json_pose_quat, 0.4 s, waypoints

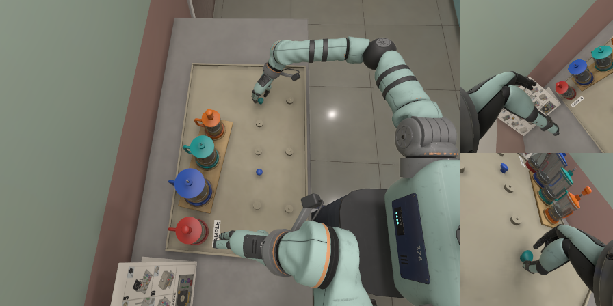R 440 -501 925, 0 0 -100, 77 64 0, 19, tips 13 18 104, 12 62 105, 6 37 62. L 466 33 1311, 0 0 -100, -100 0 0, 81, tips 13 10 103, 18 -89 104, 3 -90 105. Base. Camera 462 37 1854, 8 -31 -95, -100 -7 -7
{"right": {"position": [0.440, -0.501, 0.925], "rotation": [0.000, -0.423, -0.906, 0.000], "gripper": 0.019, "thumb": [0.013, 0.018, 0.104], "index": [0.012, 0.062, 0.105], "middle": [0.006, 0.037, 0.062]}, "left": {"position": [0.466, 0.033, 1.311], "rotation": [0.000, 0.707, -0.707, -0.001], "gripper": 0.081, "thumb": [0.013, 0.010, 0.103], "index": [0.018, -0.089, 0.104], "middle": [0.003, -0.090, 0.105]}, "base": [0.000, 0.000, 0.000]}

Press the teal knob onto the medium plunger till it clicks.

{"right": {"position": [0.440, -0.501, 0.913], "rotation": [-0.001, -0.422, -0.906, 0.000], "gripper": 0.013, "thumb": [0.013, 0.023, 0.104], "index": [0.013, 0.057, 0.105]}, "left": {"rotation": [0.000, 0.707, -0.707, -0.002]}}
